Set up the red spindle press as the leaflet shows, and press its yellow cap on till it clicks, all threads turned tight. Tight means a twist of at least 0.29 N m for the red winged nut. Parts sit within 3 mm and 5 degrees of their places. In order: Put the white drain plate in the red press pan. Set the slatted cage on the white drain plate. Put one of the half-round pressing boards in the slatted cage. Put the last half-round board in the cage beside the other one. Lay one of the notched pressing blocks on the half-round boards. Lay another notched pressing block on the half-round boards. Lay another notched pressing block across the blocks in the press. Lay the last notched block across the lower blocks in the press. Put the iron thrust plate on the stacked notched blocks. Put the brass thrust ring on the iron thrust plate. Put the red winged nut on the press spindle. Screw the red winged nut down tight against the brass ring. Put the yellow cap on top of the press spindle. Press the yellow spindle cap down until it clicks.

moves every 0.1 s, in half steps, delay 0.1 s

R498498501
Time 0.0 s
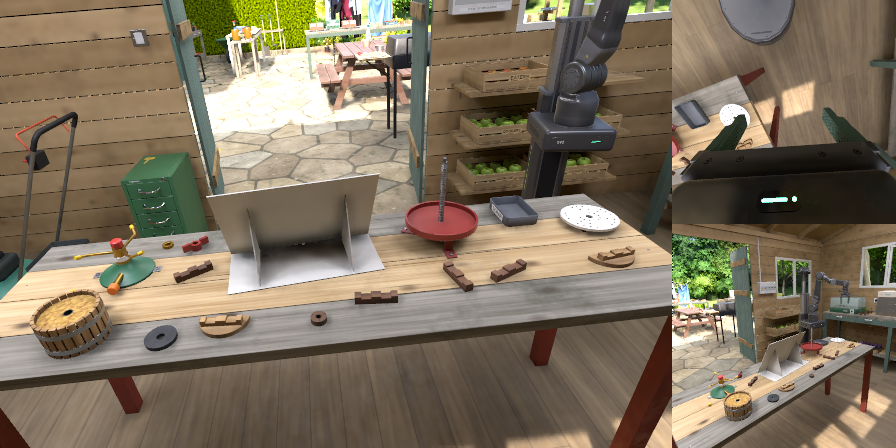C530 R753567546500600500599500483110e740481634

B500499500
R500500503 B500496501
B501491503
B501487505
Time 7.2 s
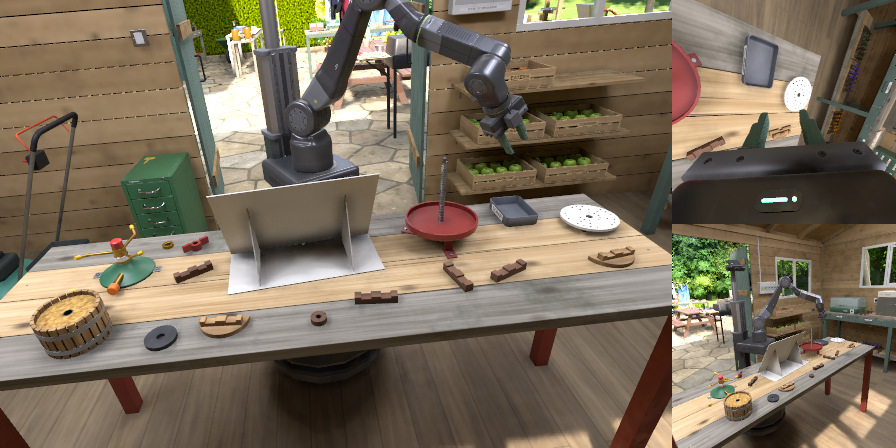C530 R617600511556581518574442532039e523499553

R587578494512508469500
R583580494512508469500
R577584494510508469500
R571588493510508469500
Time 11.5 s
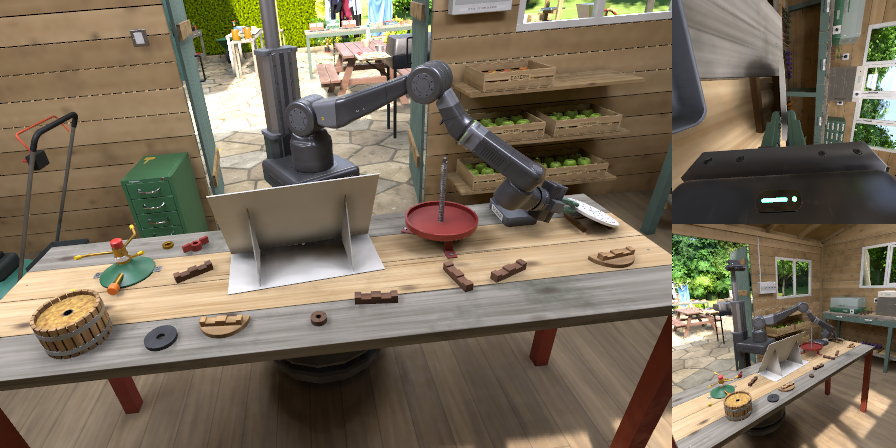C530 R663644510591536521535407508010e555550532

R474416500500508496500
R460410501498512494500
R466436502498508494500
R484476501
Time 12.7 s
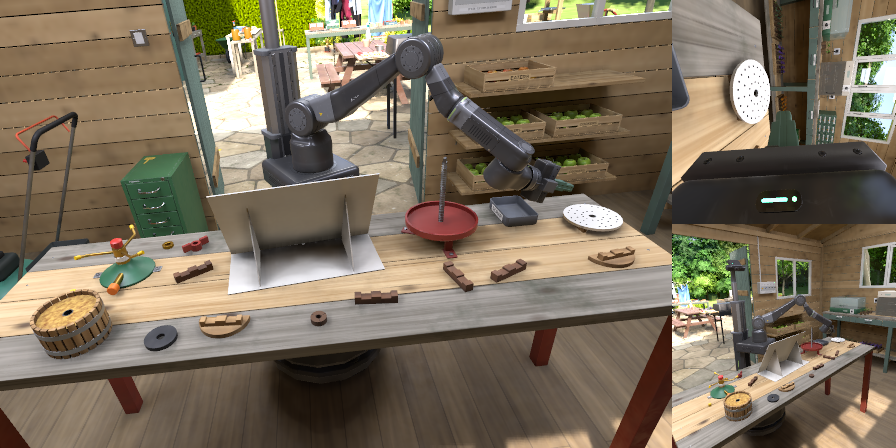C530 R655636509592534518533406508000e551545529

R496558500
R496528502
hold
hold
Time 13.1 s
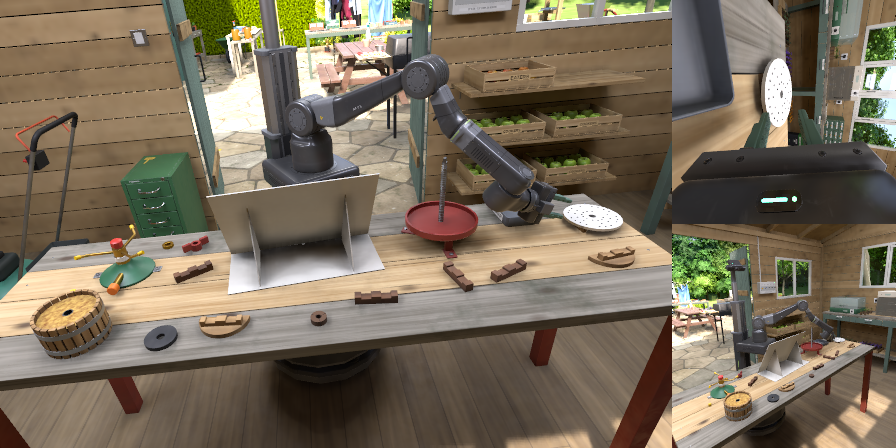C530 R655647508591535521534406508040e553551528

hold
hold
R514526505500498502500
R527550508
R531546508
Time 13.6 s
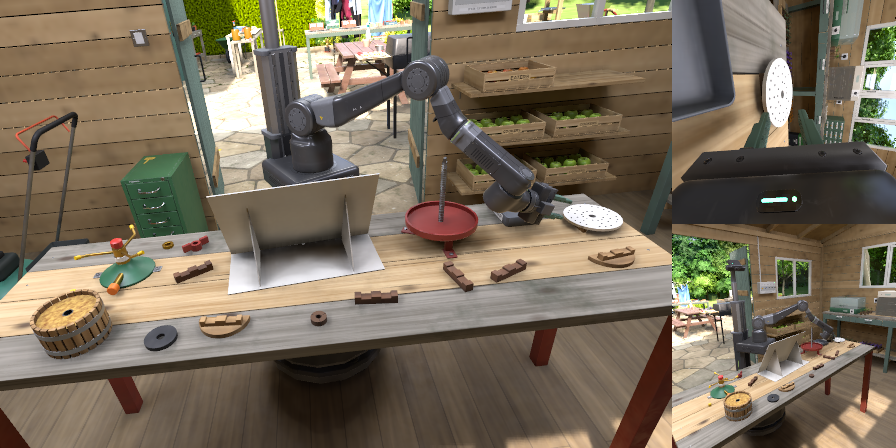C530 R656649508591536522535407508040e554553528

R526522506
R524508508
R524502508
R518500505
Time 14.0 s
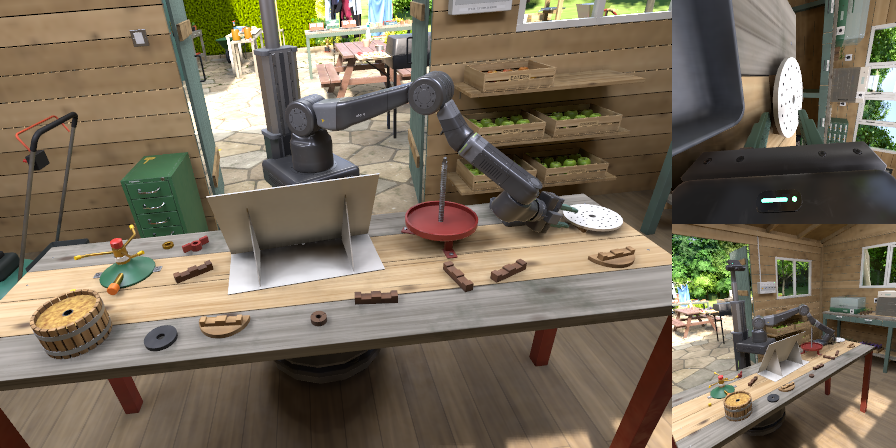C530 R664657510591536522535407508040e558563530

R510498503
R504498502
hold
R500498502500500500460
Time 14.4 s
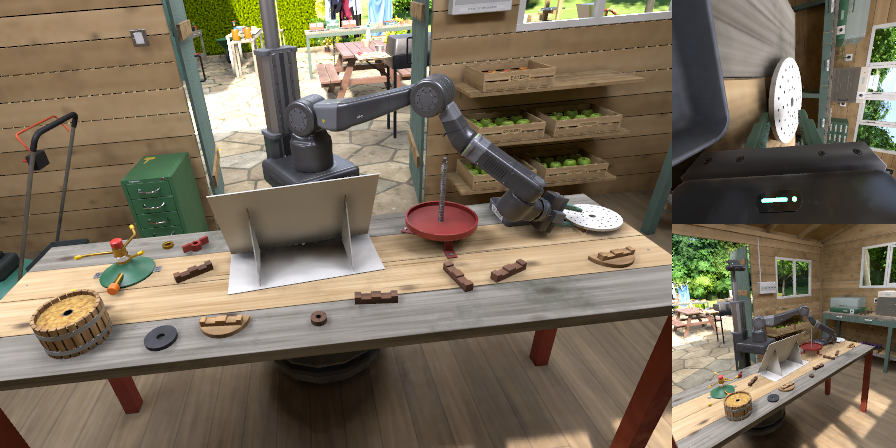C530 R666657511591536522536407508040e559564530

hold
hold
hold
R496496500
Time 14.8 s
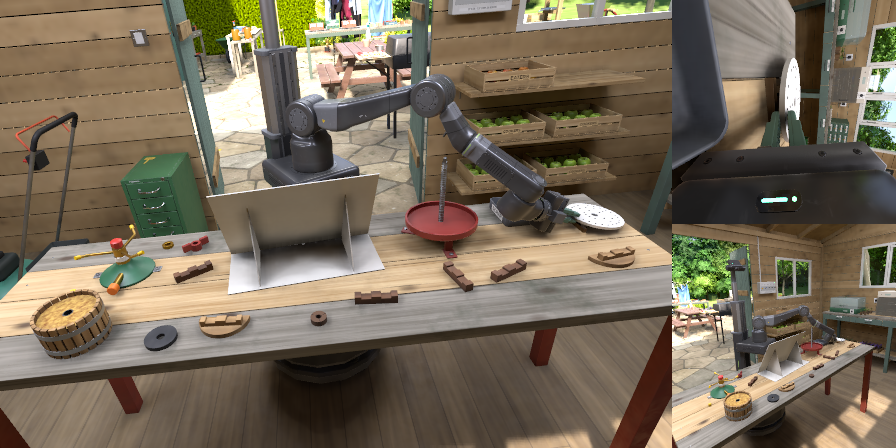C530 R666657511591536522536407508010e559564531

hold
hold
hold
R496482500
R496462500
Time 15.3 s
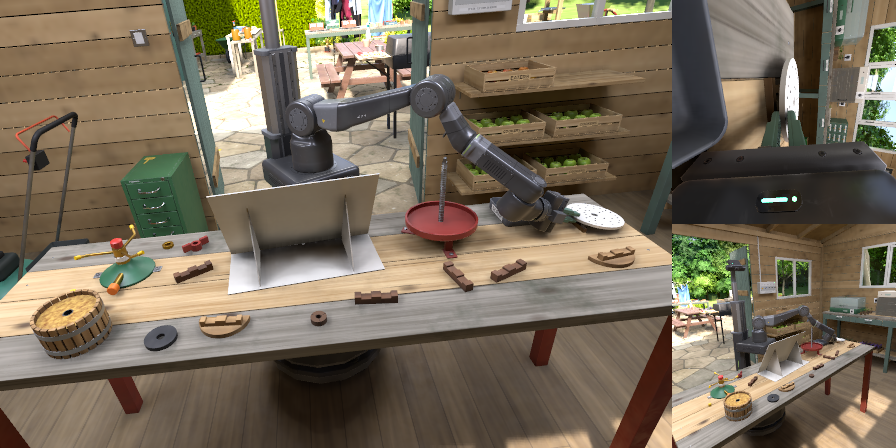C530 R666657511591536522535407508009e559564530

R498444500
R498434502498500500500
R494424502
R488418501500504496500
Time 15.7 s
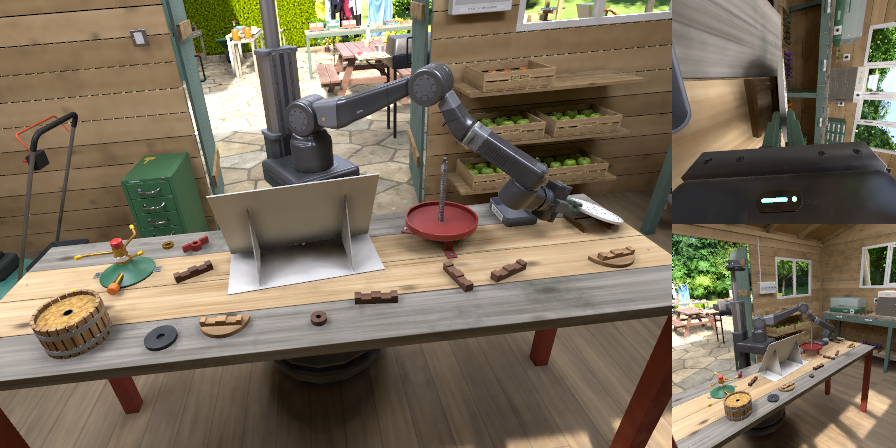C530 R666644511591537521536407509007e556552533

R474412500500508494500
R458408501499512492500
R446408502499512492500
R440414502501512492500
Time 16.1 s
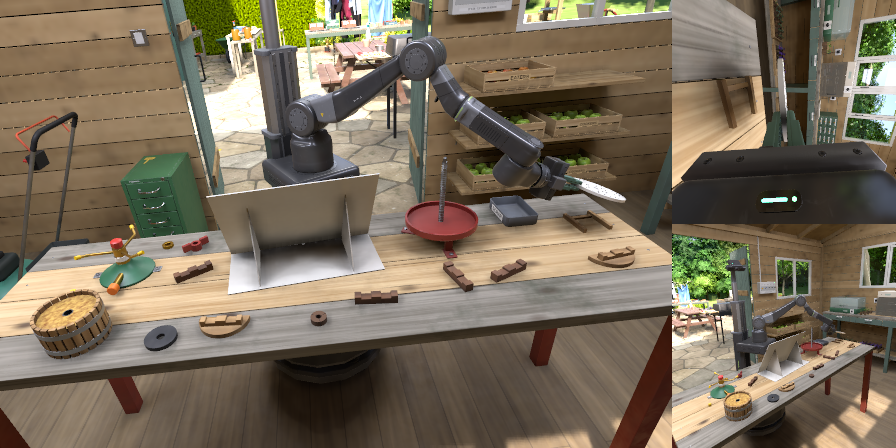C530 R661628511593534516533406507007e551538534

R434420501501512490500
R430424503499512490500
R424428503499514492500
R420432502501514492500
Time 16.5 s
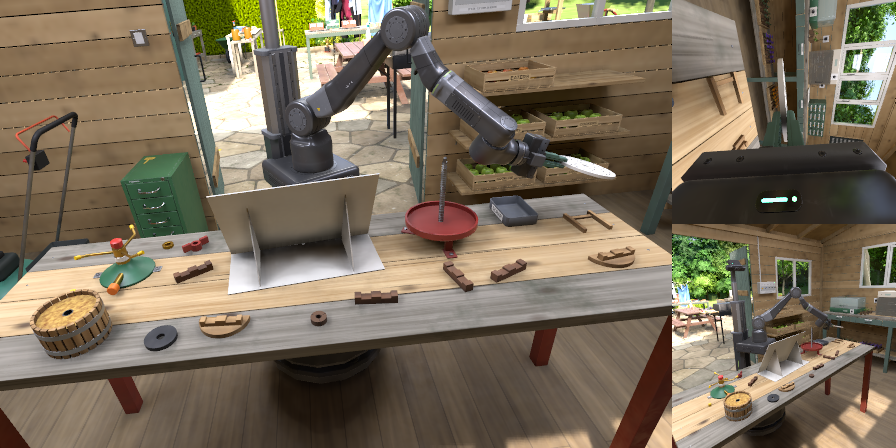C530 R646610511596528506528404505007e538520537

R416436502499512492500
R415442504499512490500
R412448504499512490500
R408452503499512492500
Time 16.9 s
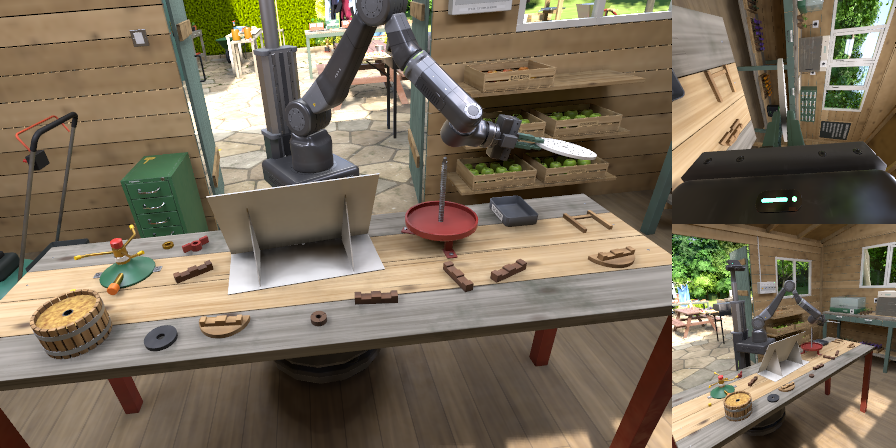C530 R626595512598521494522402502007e521502542

R406456503501512492500
R404460503501514492500
R404468503499514490500
R401474505499512490500
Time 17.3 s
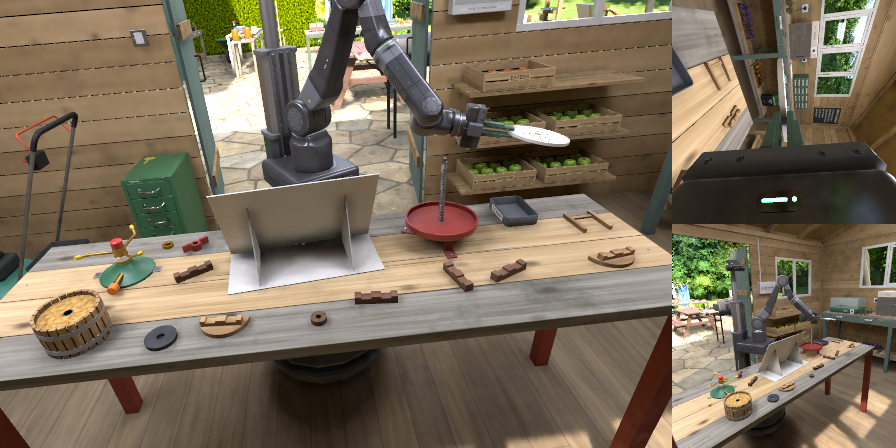C530 R605586512597516484516401501007e507493546

R400482503499512492500
R398488503499514492500
R399498505499514492500
R399506505499512492500
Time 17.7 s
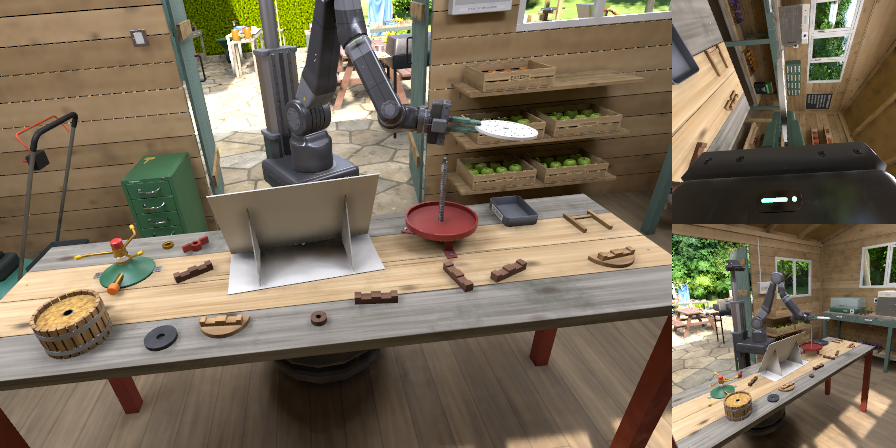C530 R582583513596510474510401500007e496489547

R402518503501512490500
R404528503501512490500
R416538502499512492500
R428542501498512494500
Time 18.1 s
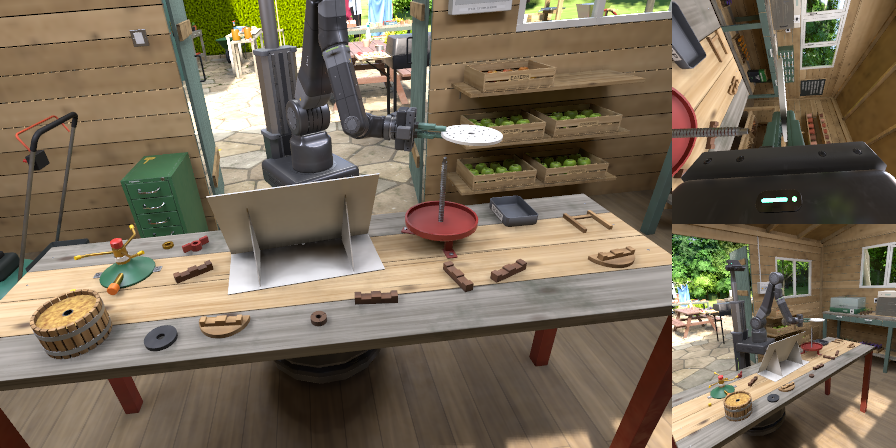C530 R563587514594505466505400500007e492491540

R444542502500510494500
R460534503500506494500
R480520501
R494506502
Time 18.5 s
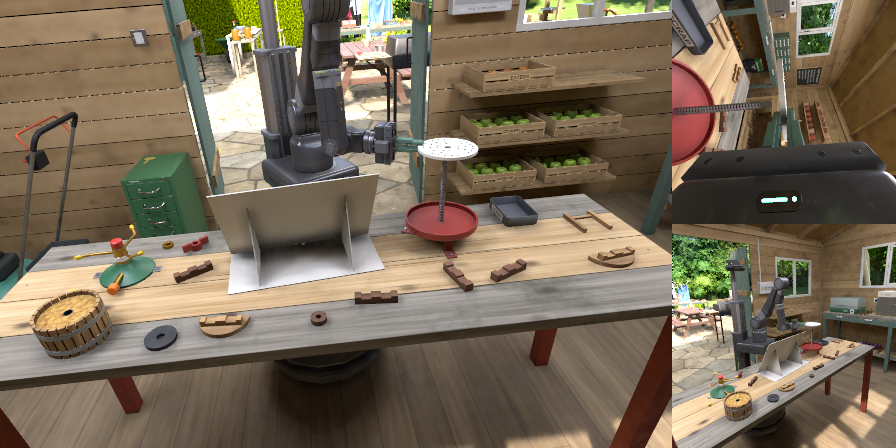C530 R549596514591501459501400500007e490504519

hold
hold
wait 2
R500500502
R502500502
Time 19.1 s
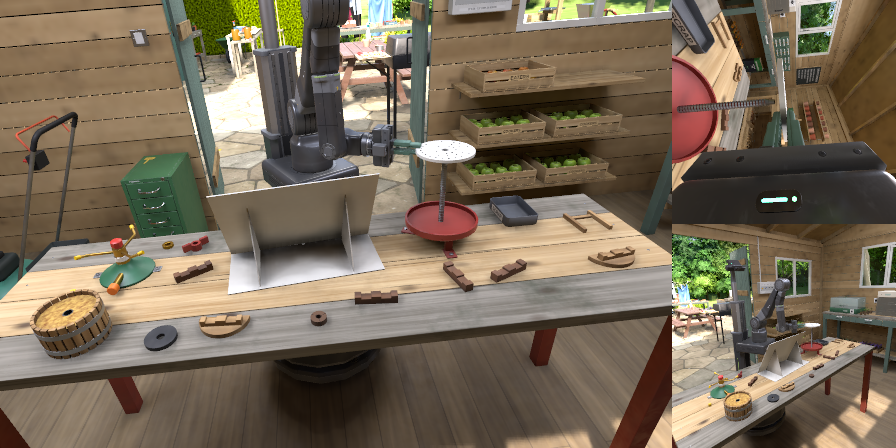C530 R549596514591501459501400500007e490504519

R502500502
hold
hold
R498506502498502498500
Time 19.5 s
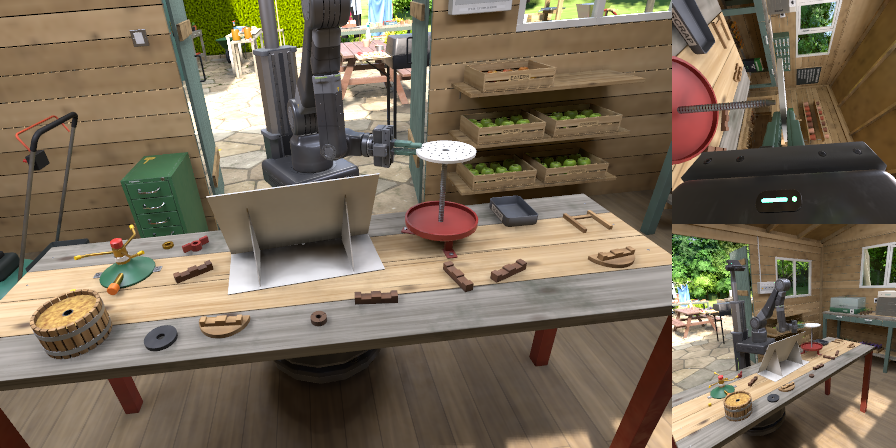C530 R550596514591501459501400500007e491504519

R498514502
R500520502
R500524502
R500532502
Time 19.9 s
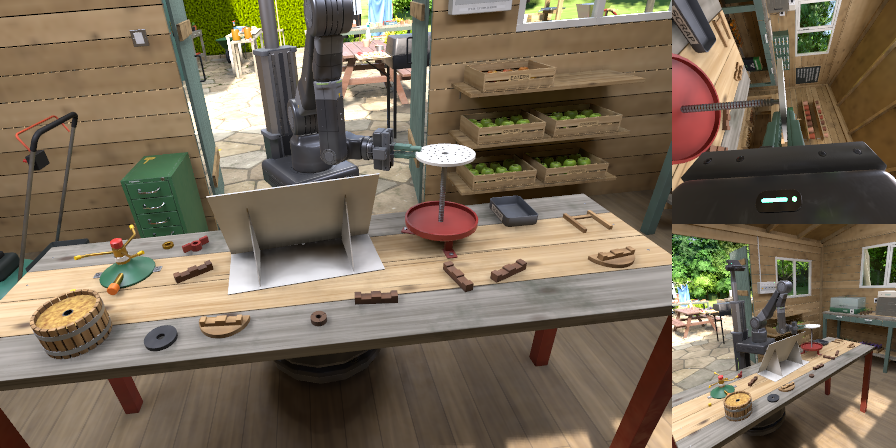C530 R550600514591500458500400500007e493511512

R500544502
R500566500
R498586500
R498596500
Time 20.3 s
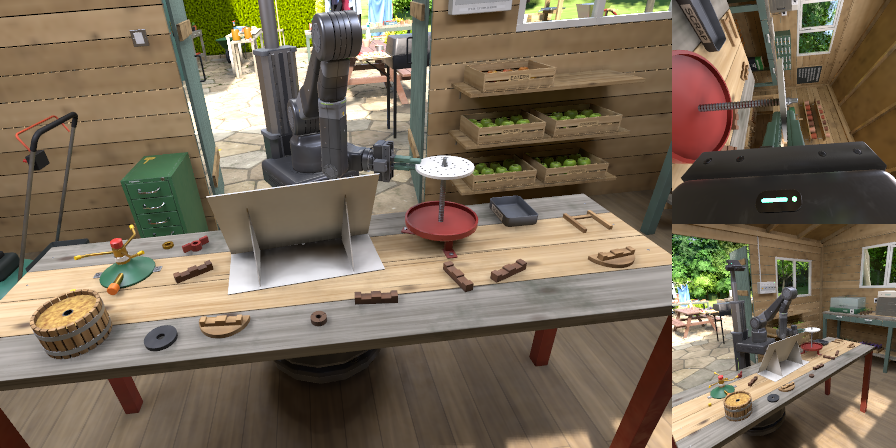C530 R550613514591500458500400501007e498531498

R500596502
R500588502504502506500
R500576502507502515500
R500558502507500517500
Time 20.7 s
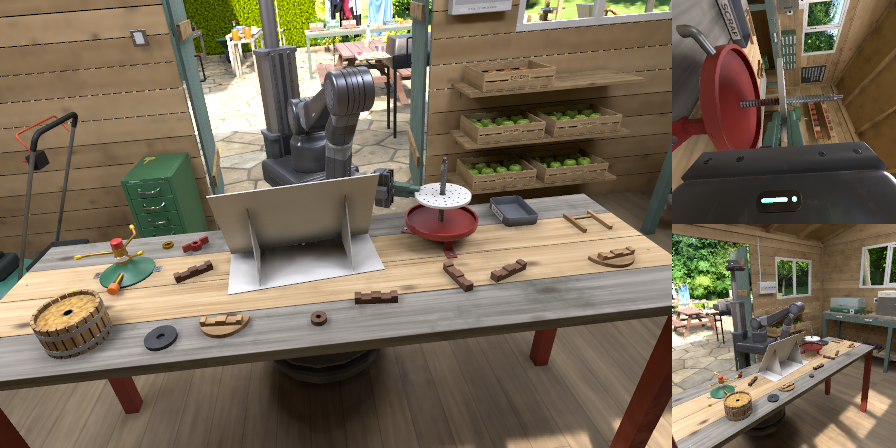C530 R550633514590503457503400499007e502553488

R500544502507500517500
R500528502505500512500
R500514502505500510510
R498502502509500517509
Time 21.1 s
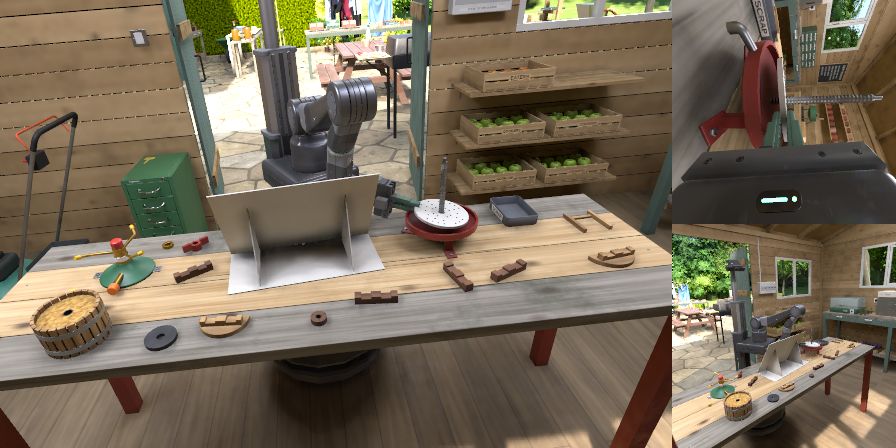C530 R550642514589516458514401494007e502553489

R496496504512500525500
R496500504514500531500
R498506502514500533500
R498510502516500533500
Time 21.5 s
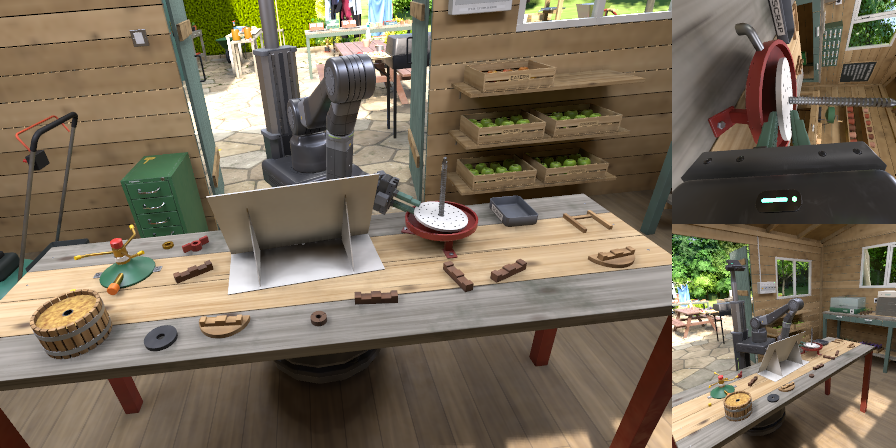C530 R549643514585534460531406486016e502540494

R498510502516500531500
R500510502516500531500
R498510502514500531500
R494500504509500521500
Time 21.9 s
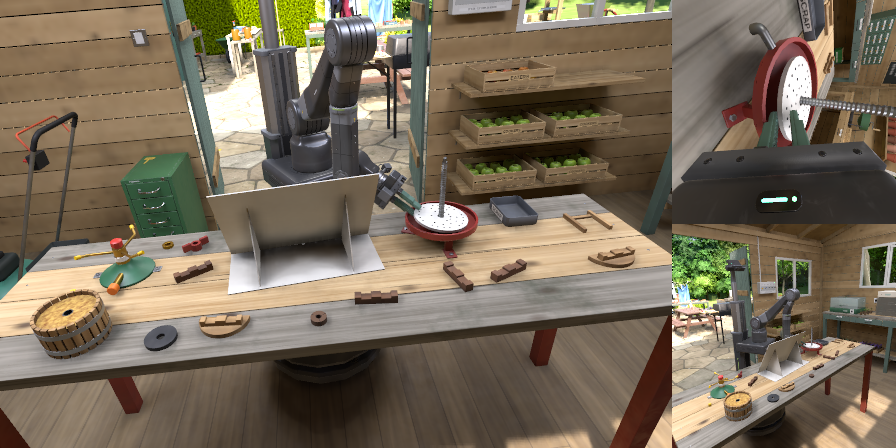C530 R549646514572560466555420474016e505518510

R487490507
R479480511
R475474512
R481482511
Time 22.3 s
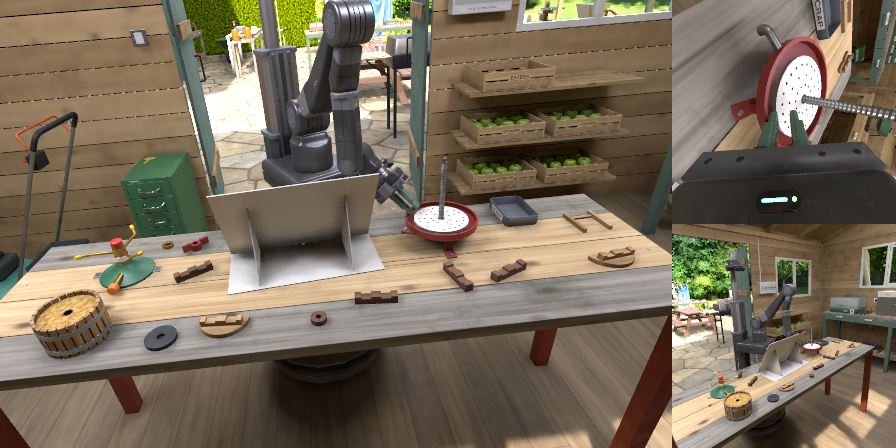C530 R546644515568566468560425472016e503514513

hold
hold
hold
R492482505
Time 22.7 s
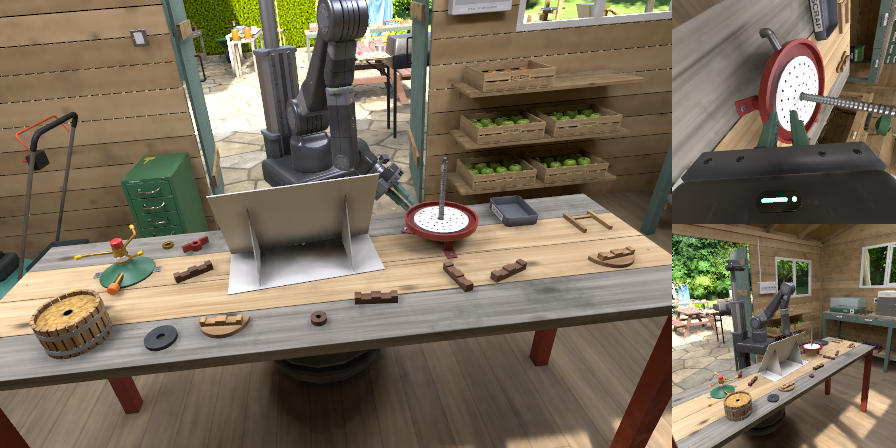C530 R544642516568566468559424472016e500512514

R477464508500502500500
R456448501502512500500
R437438487504526500500
R420434472504540498500
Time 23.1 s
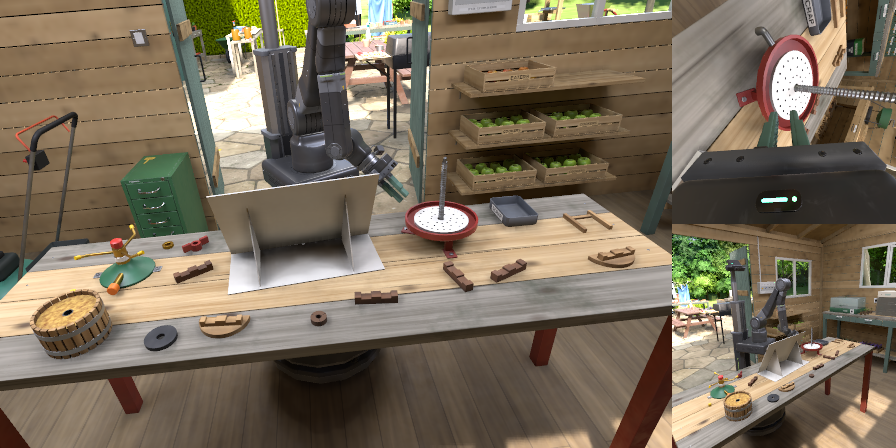C530 R537633516566566464557425467016e494504521

R409434459504552498500
R405434453502556496500
R403436453500556494500
R401440451501556492500
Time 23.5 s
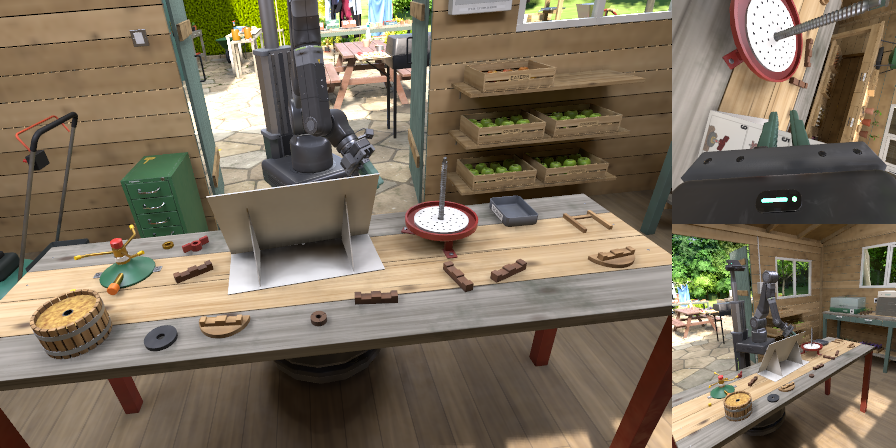C530 R514617506547565441535424445016e474485547

R401442451499556490500
R399444451497556490500
R397444450497556490500
R393446448495556488500
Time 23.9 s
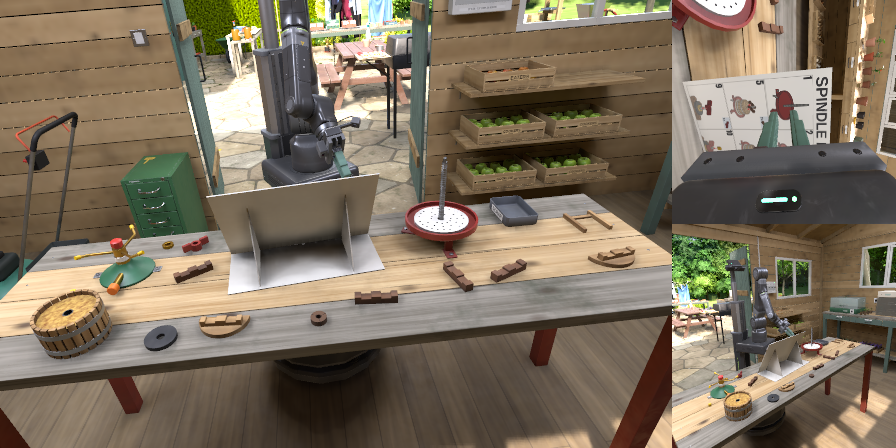C530 R495606497527562426507422437016e468480563

R391448448495556486540
R390450446495556484540
R387450448495556482540
R383454447495554480540
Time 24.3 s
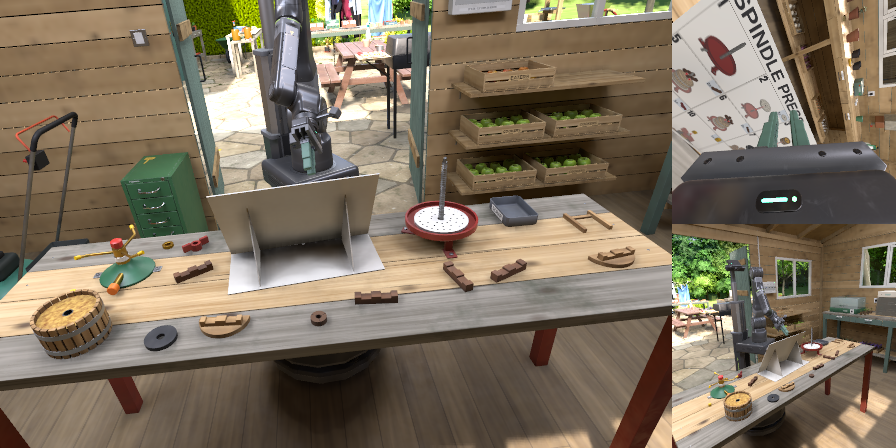C530 R468594484498558418468422446016e467478578

R384458445495552480540
R382462445495552480540
R379464447494550477535
R381470447494548477500
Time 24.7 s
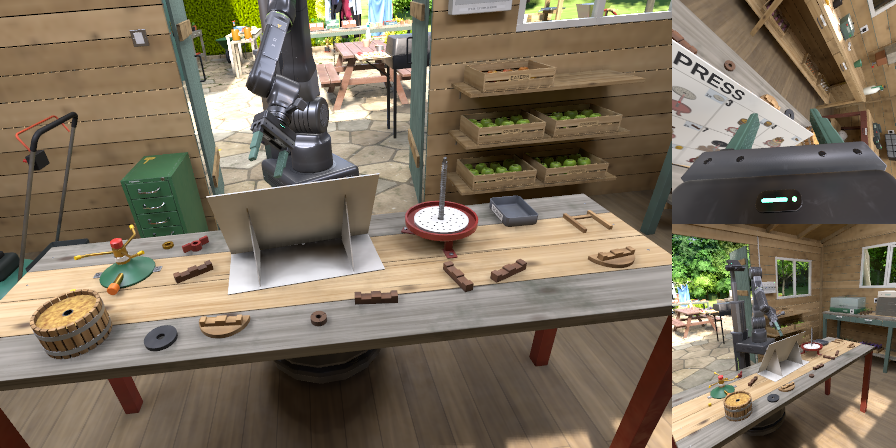C530 R442586472476557421438429468089e465478576

R381476447493548479500
R381480447494546477500
R379486447492546477500
R377494447492546477500
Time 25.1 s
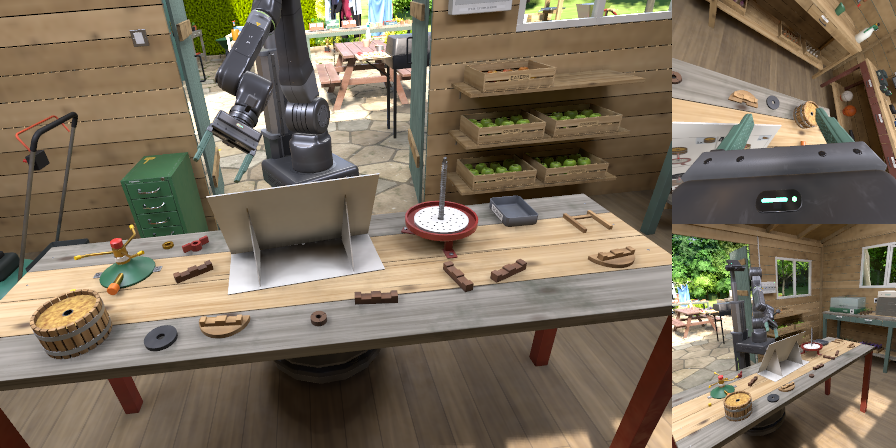C530 R416582461460558430420441497089e458480565

R377500447491546479500
R381510447489546479500
R383520447490546477500
R385530450489546479500
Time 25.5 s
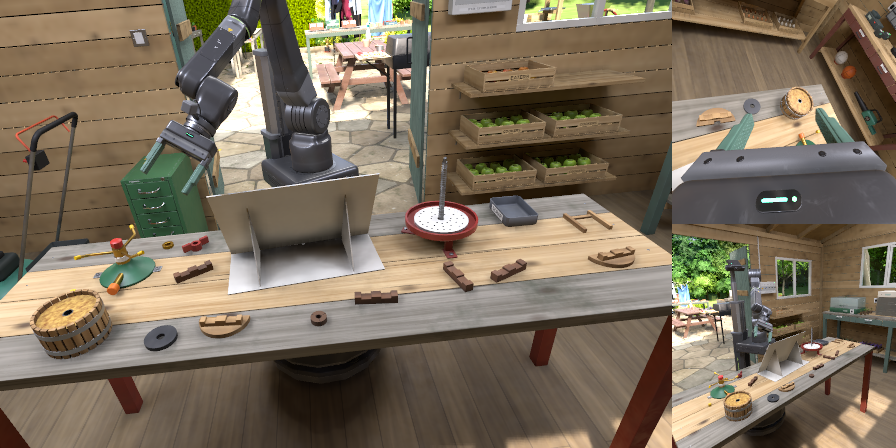C530 R390585450448562442415456530089e446487550

R389540450489544479500
R395552450489544479500
R399562453489544479500
R405572457489542479500
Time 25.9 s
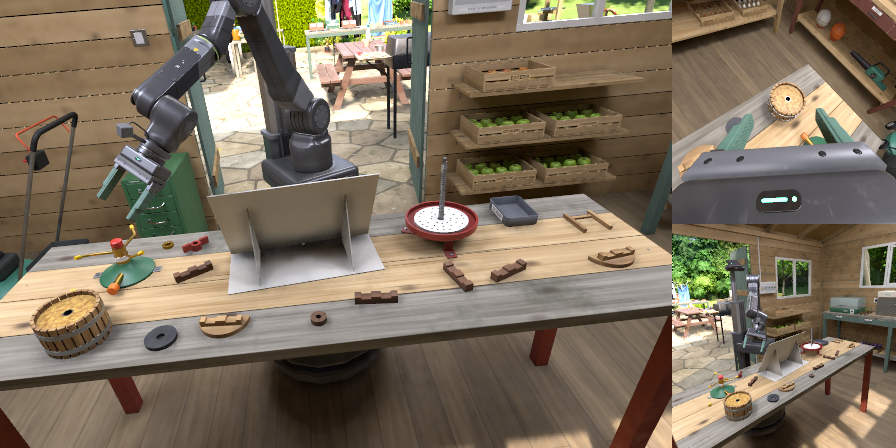C530 R368594440441567454423471557089e435495537

R411580459489542481500
R419588462489542481500
R427596463487540481500
R436598469489538483500
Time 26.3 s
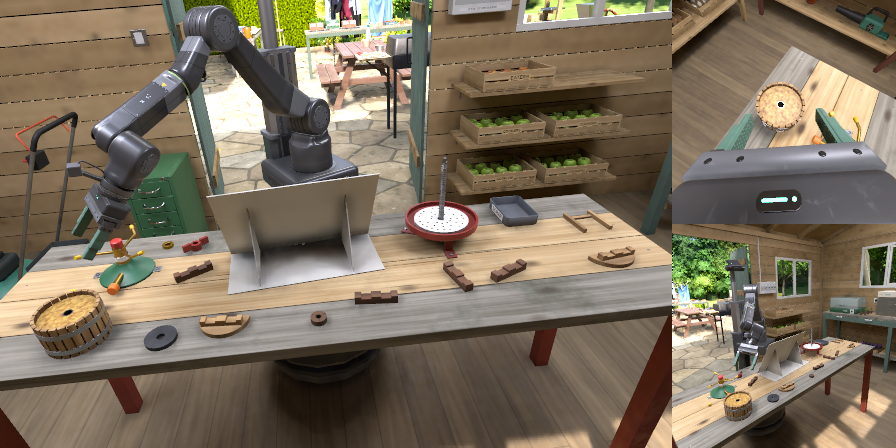C530 R347614431440574469445489583089e418518519

R446592474491534483500
R459578481491528487500
R471562486493522491500
R486534493494512496500
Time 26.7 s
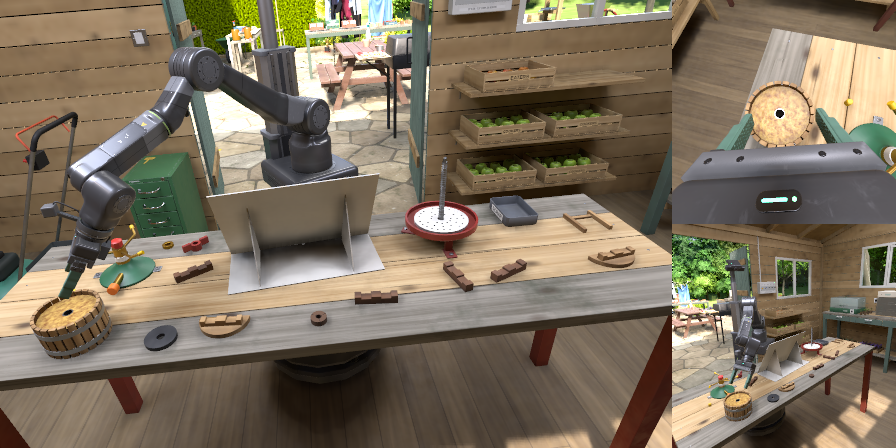C530 R336632426442578478464499593089e409537510

hold
R502498502
hold
R500500500
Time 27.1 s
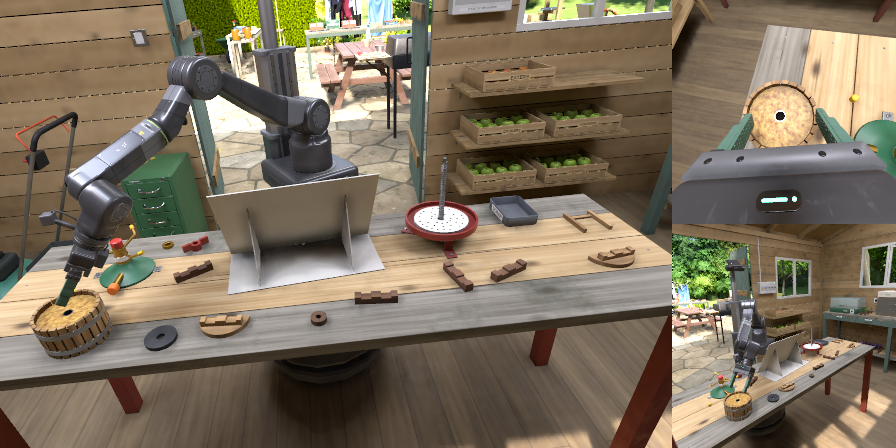C530 R336633426442578478466501594089e408538510

R495512492502498500500
R489528485
R487536483
R491530489
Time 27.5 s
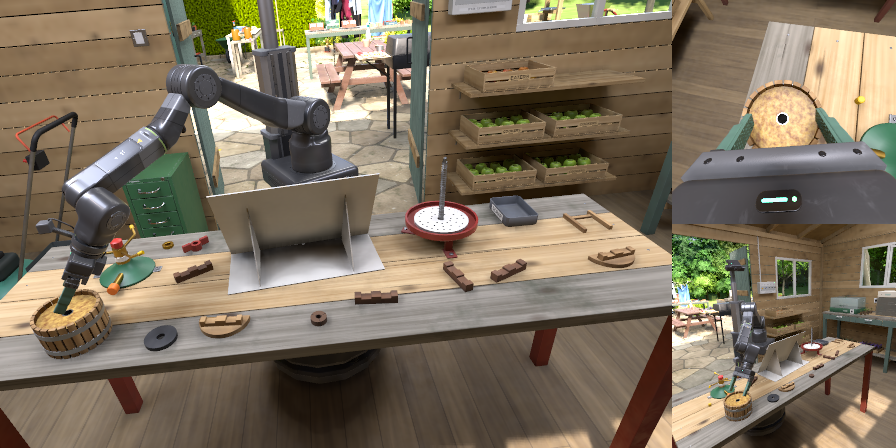C530 R334639423442579479465500594089e406545507

R496524496500500502500
R500520500
R502514500
R502508502500500500520
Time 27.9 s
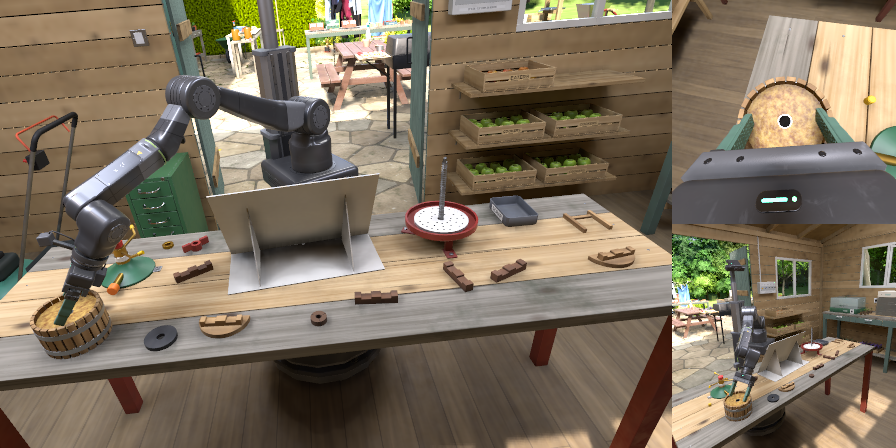C530 R333644422442578479465499594089e406549506

R502502502
hold
hold
hold
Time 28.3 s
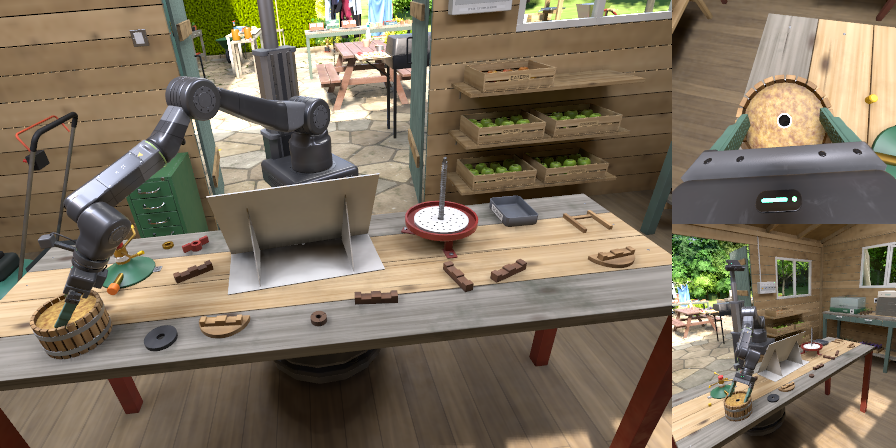C530 R333644422442578479465500594101e405549506

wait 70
R502490502
R504476500
R520450497500496500500
R542426495498494502500
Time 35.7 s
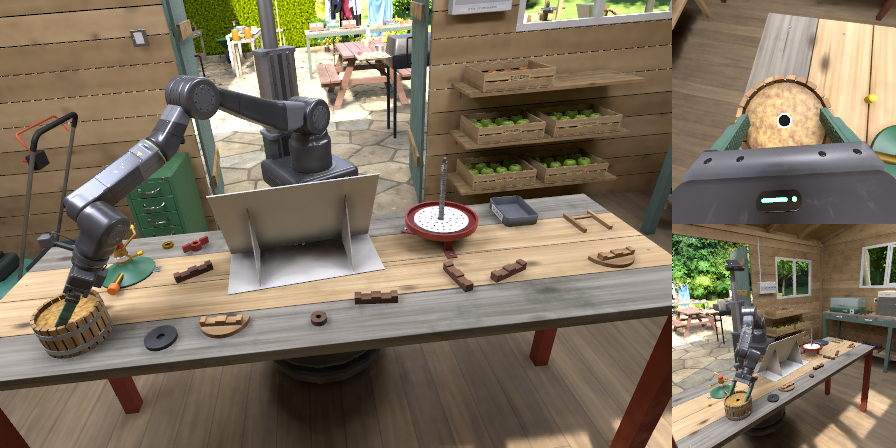C530 R334643422442579479465499594101e406549506

R567422495498492502500
R583432492500490500500
R589436490500488500500
R589436492500488502500
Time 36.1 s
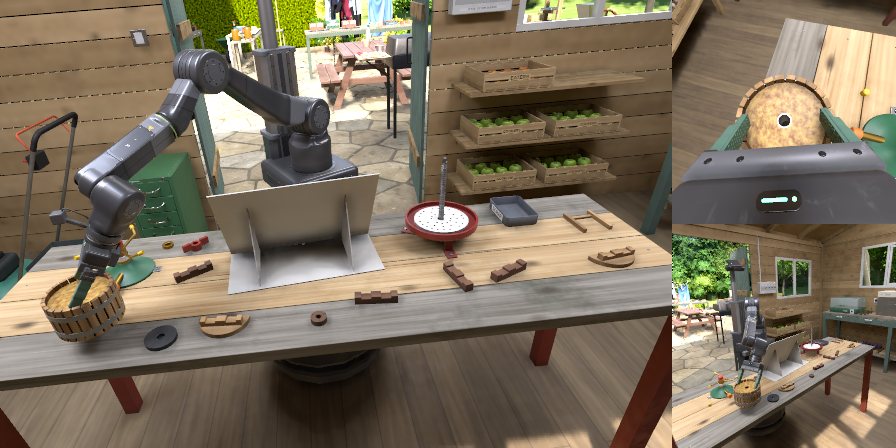C530 R352627420444579474457499590101e417531509

R589438494498488502500
R591438495498488502500
R592440497500488502500
R594440497500488500500
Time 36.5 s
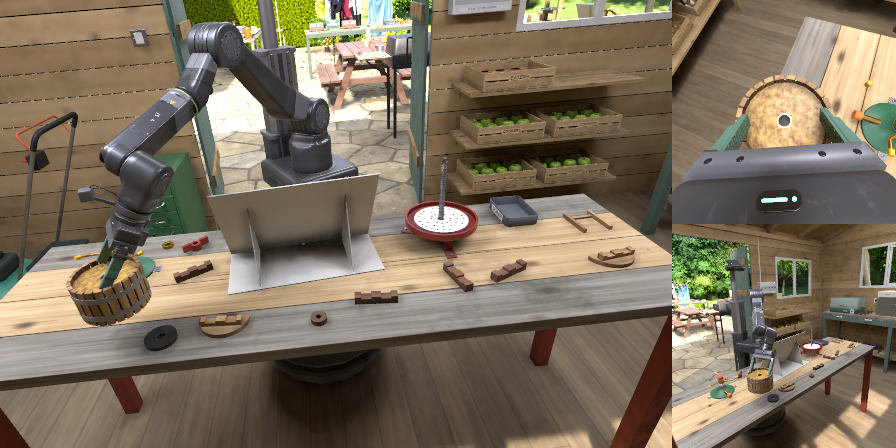C530 R369617418446579469450499587101e425521511

R594442499498488500500
R592444501498488502500
R594446503500488502500
R596446505500488502500
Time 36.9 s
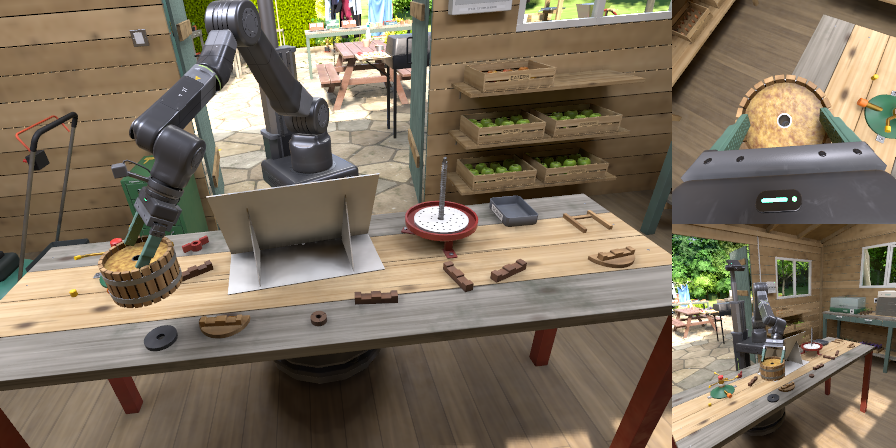C530 R392605417450579464441499581101e439508517

R596446509498488502500
R595448511498486500500
R595450511500486500500
R597450513500488502500
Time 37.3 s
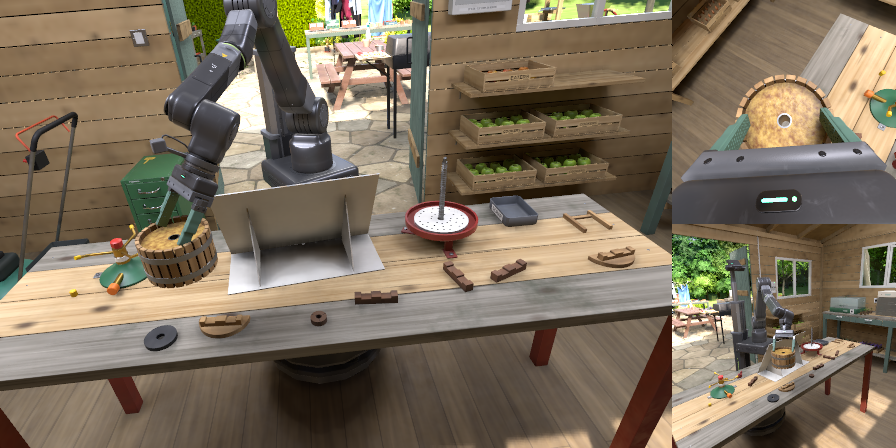C530 R414595419454579460433499574101e450500523

R597450515498488502500
R597452519498488500500
R597454521498486500500
R597456523498486502500
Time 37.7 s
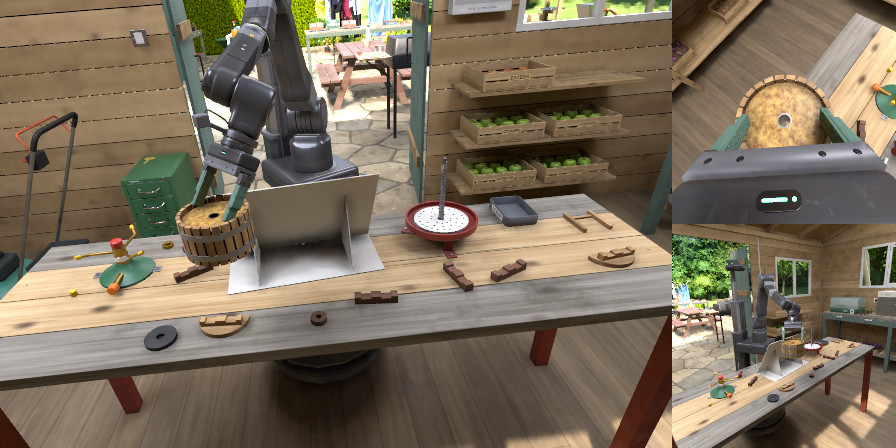C530 R435586422458579455426500567101e459493531

R596458527500486502500
R596458529500486500500
R596458531498486500500
R596460535498486500500
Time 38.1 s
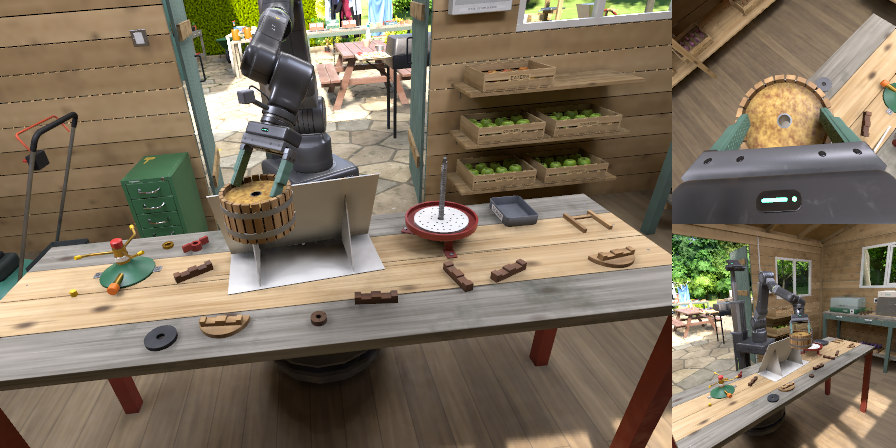C530 R456578428464579451419500559101e467488540

R596462537498486502500
R595464541498486502500
R595466543498486500500
R593468547500486500500
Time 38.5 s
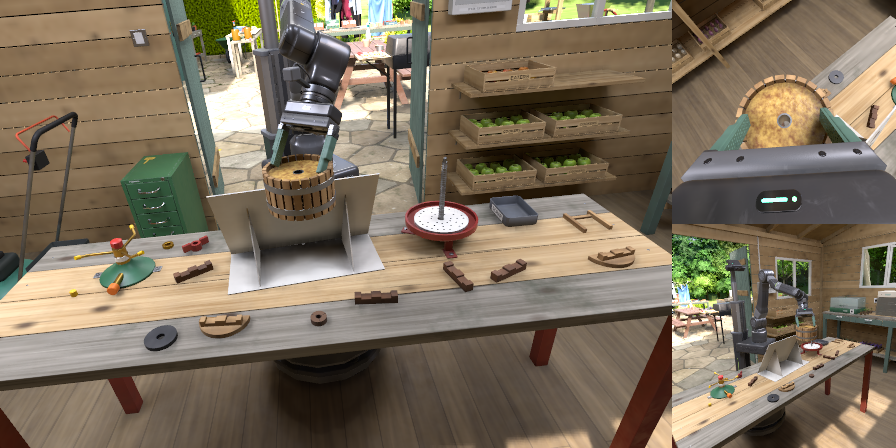C530 R478572437469579447413500550101e473484549

R591468549500486500500
R591470551498486500500
R590474555498484500500
R590476557498484500500
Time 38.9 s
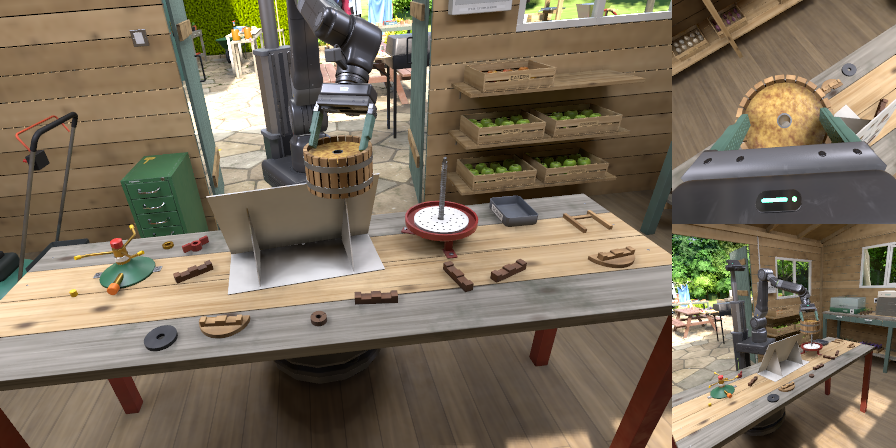C530 R498567447476579444408500540101e476482558

R588478560498484502500
R586480562498484502500
R584484564500484500500
R581486568500484500500
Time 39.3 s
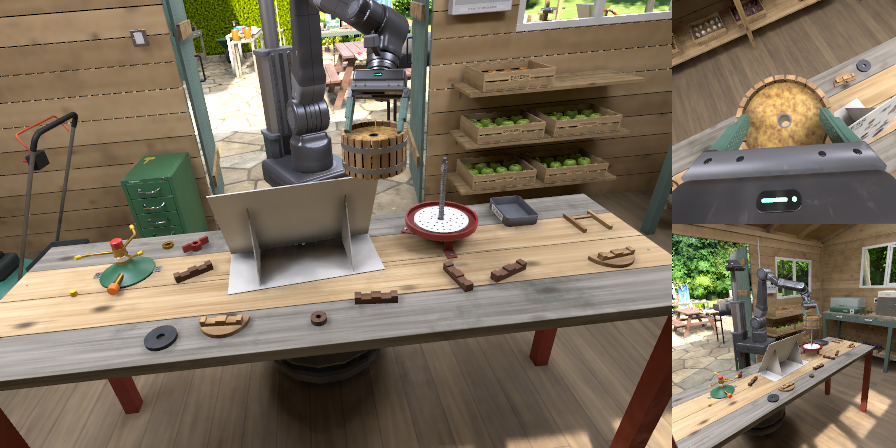C530 R517564461482579441404499528101e478480566

R579490570498484500500
R579494572498484500500
R577500574500484500500
R577504574500482500500
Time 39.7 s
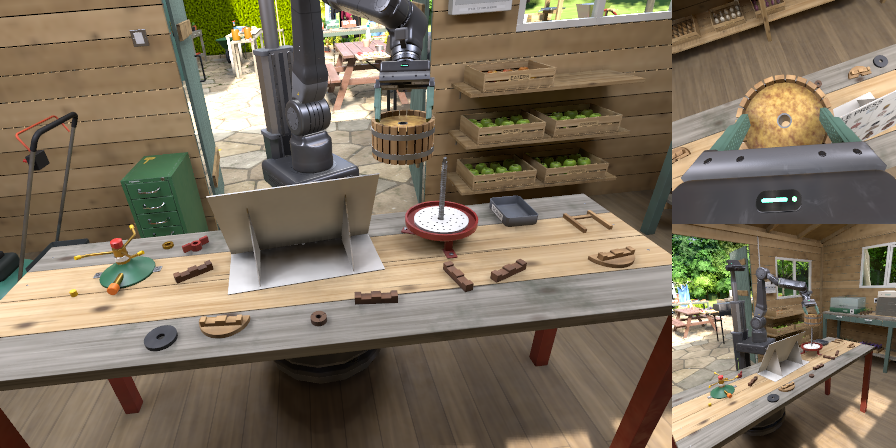C530 R535564476490579440401499516101e479479571

R573510575498482500500
R571514577498482500500
R569520577500482500500
R567528573500484500500
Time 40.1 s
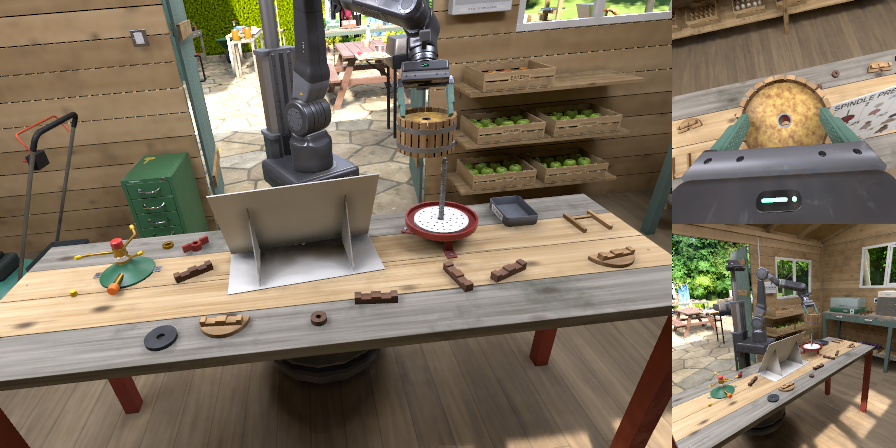C530 R551569493498579439400500502101e482479574

R559530566498486500500
R550530558500486500500
R537526545500488500500
R526518530500492500500
